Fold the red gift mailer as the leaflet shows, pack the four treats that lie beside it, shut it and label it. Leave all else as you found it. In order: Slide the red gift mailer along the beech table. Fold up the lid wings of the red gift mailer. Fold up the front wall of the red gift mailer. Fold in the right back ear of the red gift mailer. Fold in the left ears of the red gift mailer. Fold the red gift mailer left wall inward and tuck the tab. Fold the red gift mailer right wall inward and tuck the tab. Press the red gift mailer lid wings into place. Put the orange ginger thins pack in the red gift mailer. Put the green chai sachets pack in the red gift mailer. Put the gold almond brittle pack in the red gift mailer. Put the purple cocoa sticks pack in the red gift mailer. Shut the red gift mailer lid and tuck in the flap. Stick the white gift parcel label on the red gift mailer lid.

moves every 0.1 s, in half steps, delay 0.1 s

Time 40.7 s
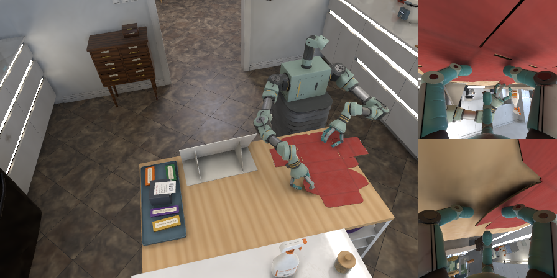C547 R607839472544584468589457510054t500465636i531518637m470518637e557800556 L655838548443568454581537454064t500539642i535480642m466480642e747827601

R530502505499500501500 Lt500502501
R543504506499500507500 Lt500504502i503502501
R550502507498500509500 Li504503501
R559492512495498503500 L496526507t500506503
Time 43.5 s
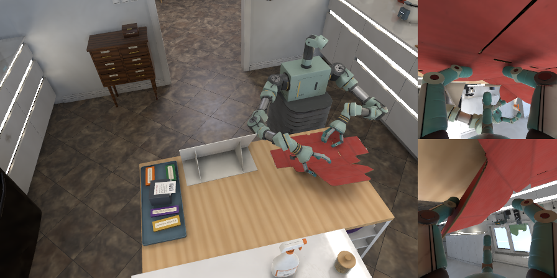C547 R625813489580557480555445563103t500436647i550529646m451528646e549803560 L656839548443566451581535453061t500538641i532480641m466480642e748829603

R492464554478470504500t500508499 Lt500505503
R492468557472470507500t500509500 Li521507501
R495474560471470509500t500509500 Lt500504502
R495478560471470509500t500509500 Li522507501
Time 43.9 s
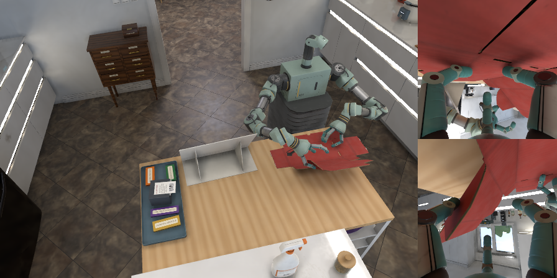C547 R622807497582556487544455578102t500438646i550529646m450529646e544801562 L656839548443566451581536453061t500538641i532480641m466480642e748829603

R494482561471472509500t500509500 Lt500504502
R493484563471470512500t500509501 Li523507501
R491488564471468512500
R490492563471464512500t500508501 Li524506501
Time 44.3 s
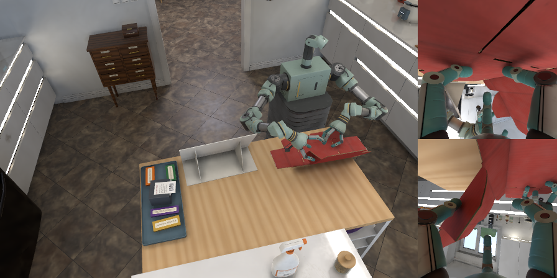C547 R620803507580559489533471590100t500441646i550529646m450529646e538799565 L655839548443566451581536453061t500538641i532481641m466480642e748829602

R488496562471462512500
R487500558472460513500 Lt500503502i525506501
R485502556471460515500t500507500
R484504555472460513500 Li526506501
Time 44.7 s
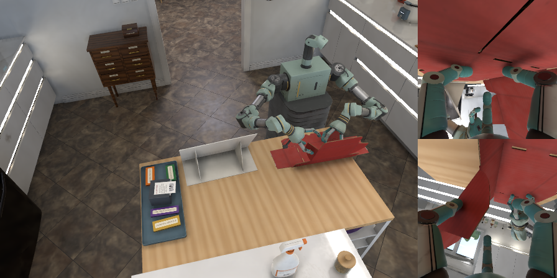C547 R617802516578563494516489598099t500442647i550529646m450529646e533798569 L655838548443566451581536453061t500538641i532481641m466480642e748829603

R482506554472460513500
R482510551474460512500 Li527505501
R482510551474460512500
R482512548475458510500t500503500 Li528505501
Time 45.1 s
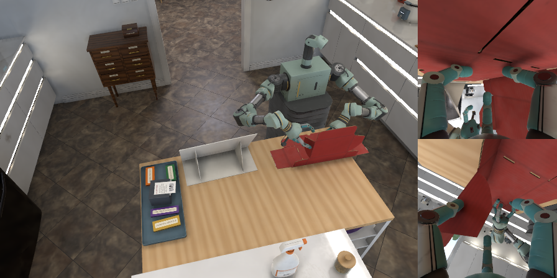C547 R613803525573568499496506600098t500445646i550529646m450529646e529796572 L655838548442566451581536453061t500538641i532481641m466480642e748829603

R482514548475458510500t500503501
R482516545475456510500t500502501 Li529505501
R483520546475456510500t500501501 Li529504501
R484522545477454511500 Li530504501
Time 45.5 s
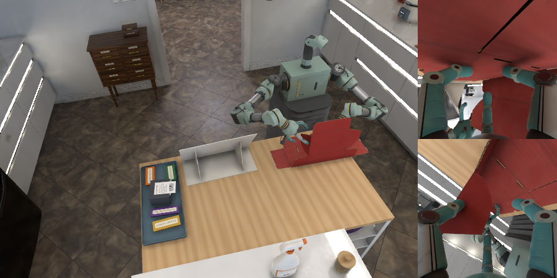C547 R608806532569572504474520595097t500445647i550529646m450529646e525795575 L655838548442566452581536453061t500538641i532481641m466480642e748829603

R486524543477456511500t500499500 Lt500503501
R487524542478458513500t500498500 Li531503501
R488526540478458513500t500497500
R490528539479458511500t500495500
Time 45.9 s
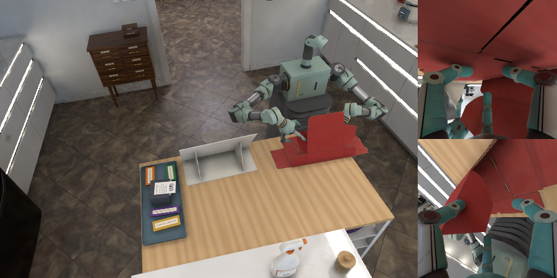C547 R604809539564577508453530583096t500447647i550529646m450529646e522794578 L655838548442566452581537453061t500538641i532481641m466480642e748829603

R485532535479460511500t500496500 Li532503501
R485532532478462513500t500496500
R486532531480464517500t500496500 Li533502501
R493522523485472516500t500496500 Lt500502502
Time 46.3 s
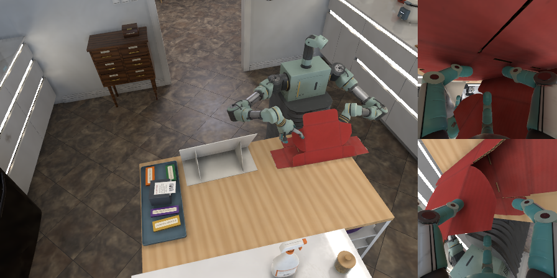C547 R601814544557582512434536566098t500444647i550529646m450529646e520794580 L655838548442566452580537453061t500538641i533481641m466480642e748829603

R503504505499494504500 Li534502501
R513484488511514491500t500495500
R521472476520530486500 Lt500503501i534502501
R522472475521530489500t500494500 Li535501501
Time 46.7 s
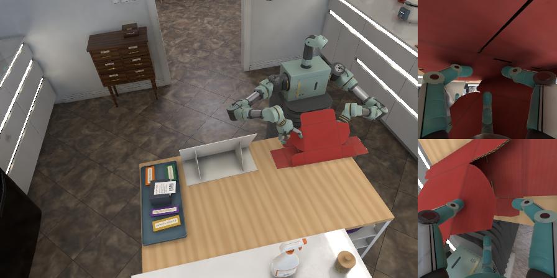C547 R600816546553584512429536560098t500444647i550529646m450529646e519793580 L655838548442566452580537453061t500537641i533481642m466480642e748829603

R517480483514522493500t500494499 Li535501500
Rt500494499
Li536501500
R500498500t500499500
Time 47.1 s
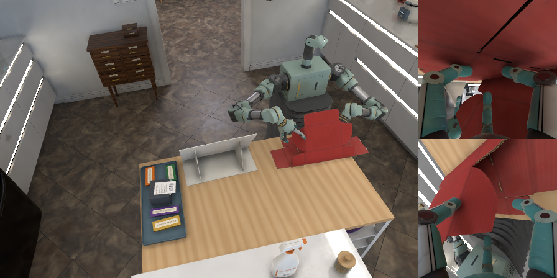C547 R603812543559580511440534573102t500438646i550529646m450529646e521794579 L655838548442566452580537453061t500537641i533481642m466480642e748829603

Rt500501501 Li537500500
R503498497503500500500t500503501
R514486481512518495500t500504501
R529470459528544490500t500504500
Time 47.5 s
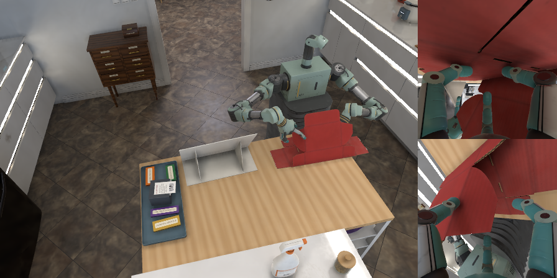C547 R603812543559580511441534573102t500438647i550529646m450529646e521794579 L655838548442566452580537453061t500537641i533481642m466480642e748829603

R541460435541566483500t500503500
R550458422548578481500t500503500 Li538500499
R553466413553580480500 Lt500504501
R554472409555580480500 Li538499499
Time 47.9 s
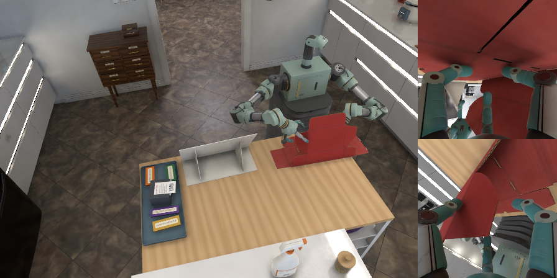C547 R608807534568573507468521592100t500441647i550529646m450529646e525795575 L655838548441566452580537453061t500537641i533481642m466480642e748829603

R551482406557576478500 Li539499499
R548488406555572477500
R541498408554566478500
R536504411550558480500
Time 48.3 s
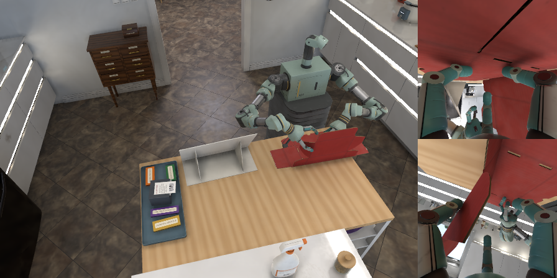C547 R617803518577564497512490599099t500442647i550529646m450529646e533797568 L655838548441566453580538453061t500537641i533481642m466480642e748829603

R526506435537540485500
R513504464521522492500t500499500 Li540499499
Rt500499500
Li540498498
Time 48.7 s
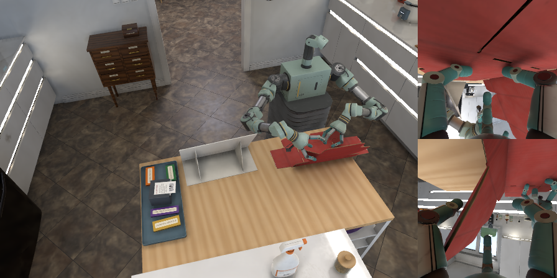C547 R622804505581558491535466587099t500443647i550529646m450529646e540800564 L655838548441566453580538453061t500537641i533481642m466480642e748829603

hold
Li541498498
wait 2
R503498503
R503496503 Lt500505501
hold
Li542498498
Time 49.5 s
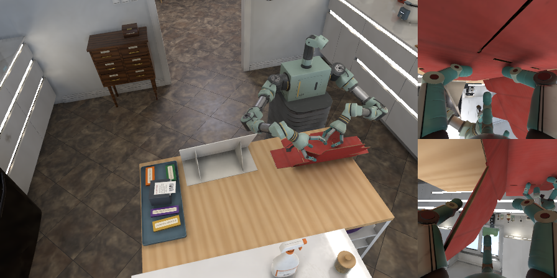C547 R622804505581558490536465587100t500442647i550529646m450529646e540800564 L655838548441566453580538453061t500537640i533481642m466480642e748829603

Li542497498
hold
Li542497497
R492496501499500504500 L498524509t500499499i508503495m505503492
R471492496497500519500 L498508509t500491494i494505493m510506491
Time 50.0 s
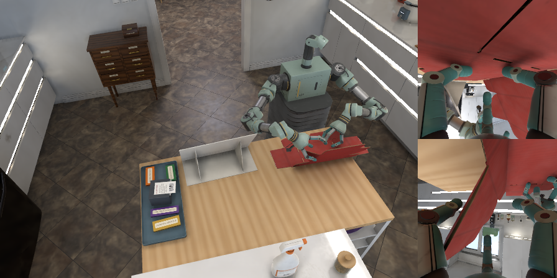C547 R622803505581558490536465587100t500442647i550529646m450529646e540800564 L655838548441566453580538453061t500537640i533481641m466480642e748829603

R450488493493500532500 L498488506t500490493i491506492m510506492
R437482493493500542500 L501464490i489507496m509505497
R432480493493500544500 L505440467i491505498m509505499
R430480494493502544500 L508432448t500498499i490505499m511506499
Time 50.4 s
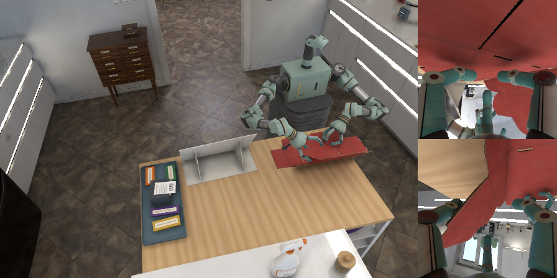C547 R614802504570570488541474588100t500442647i550529646m450529646e539793564 L655837547442567454580537454038t500527633i524487633m477487633e747827601

R439484494494502540500 L509438444t500497499i489506499m510506499
R460490497 L507456461t500495500i495503500m505503500
R482494500 Lt500489500i495503500m503502500
L503492497t500489500i497502500m502501500
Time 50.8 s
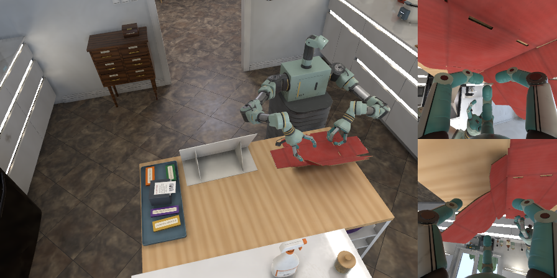C547 R604801502555582485545486588100t500442647i550529646m450529646e539783565 L656828539442567454580537453021t500523633i514492633m487492633e745820597

Lt500497497i491505495m508505495
Lt500501500i498501500m501501500
Lt500499499i497501498m502501498
Lt500492497i493504495m507504495
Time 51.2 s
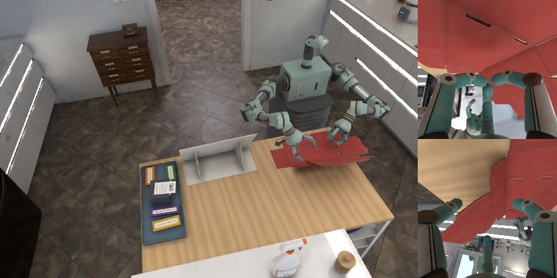C547 R604801502554583485546486588100t500442647i550529646m450529646e539782565 L656827539442567454580537453009t500517631i509495631m491495631e745820596

Lt500496501i502499501m498499501
R503496505 Lt500498499i498502499m502501499
Lt500502502i504497503m495497503
Lt500501501i503498502
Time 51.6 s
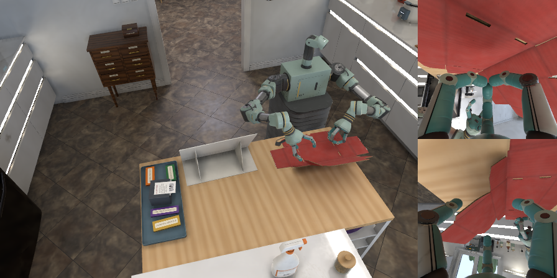C547 R604801502554583485546486588100t500442647i550529646m450529646e539782565 L656827539442567454580537453004t500512631i508496630m492496630e745820596

Lt500501502
hold
hold
B497500500
Lm500500501 B487501500
